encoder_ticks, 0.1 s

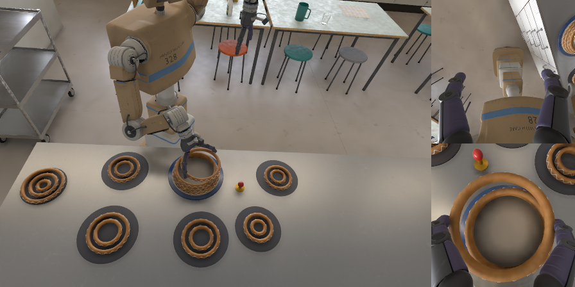R joints 15 24 -14 120 51 -103 73, 448 -387 90, 55 -14 -82, -24 -97 -1, 126, tips 0 -91 135, 0 89 136. L joints 155 -16 -146 62 -41 86 -95, 396 70 413, 1 0 -100, 0 -100 0, 126, tips 0 75 146, 0 -74 147. Torso joints 578. Base. Camera 729 -944 994, -24 59 -77, 89 46 8
2224,2318,1893,3416,2624,882,2873,126,0,-91,135,0,89,136,3810,1872,382,2758,1579,3032,972,126,0,75,146,0,-74,147,578,0,0,2048

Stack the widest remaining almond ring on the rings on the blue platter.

2229,2318,1889,3411,2622,882,2878,126,0,-80,141,0,71,145,3806,1873,378,2755,1582,3032,970,126,0,75,146,0,-74,147,578,-17,-5,2036
